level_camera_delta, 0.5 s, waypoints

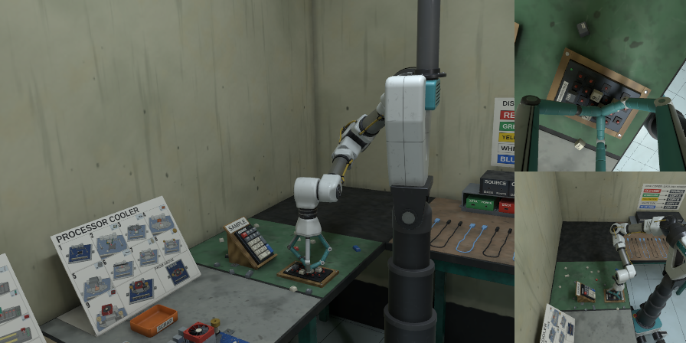R 131 718 1444, 0 100 0, 77 0 -64, 0, tips 0 -4 166, 5 4 167, -6 4 167. Base. Camera 724, -1 24 97, 100 6 0

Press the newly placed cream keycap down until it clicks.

R502496500500499499500t500506497i493495495m507495495 B500500500
